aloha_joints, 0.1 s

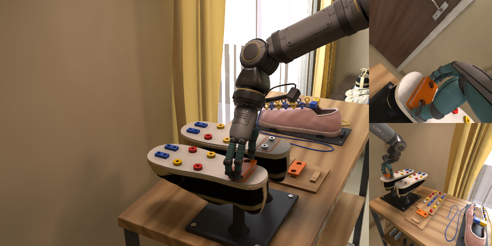R joints -19 22 -11 98 47 63 -104, 454 180 174, 0 0 -100, 0 100 0, 60, tips 13 4 104, 17 76 105, 3 77 105. Torso joints 583. Base. Camera 142 851 612, 50 -76 -42, -85 -53 -6
[-0.339, 0.383, -0.191, 1.707, 0.814, 1.105, -1.808, 0.74, 0.013, 0.004, 0.104, 0.017, 0.076, 0.105, 0.003, 0.077, 0.105, 0.583, 0.000, 0.000, 0.000]

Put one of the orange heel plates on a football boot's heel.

[-0.344, 0.378, -0.189, 1.713, 0.813, 1.098, -1.802, 0.56, 0.014, 0.037, 0.099, 0.017, 0.055, 0.104, 0.003, 0.064, 0.104, 0.583, 0.000, 0.000, 0.000]
